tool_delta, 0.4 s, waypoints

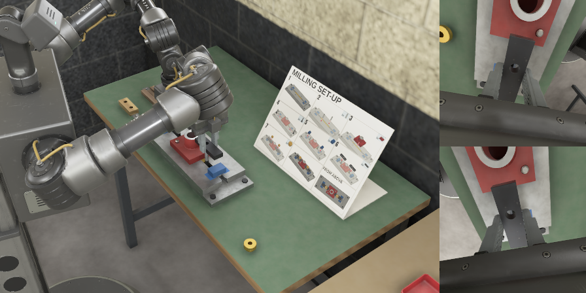R -47 1047 1272, 0 100 0, 82 0 57, 30. L -153 1049 1425, 0 100 0, -82 0 -57, 30. Base. Camera 1163, -1 64 77, 100 1 0

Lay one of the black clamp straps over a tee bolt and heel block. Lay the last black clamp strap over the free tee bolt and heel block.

R500499505500500500470 L500500504500500502470 B500500500
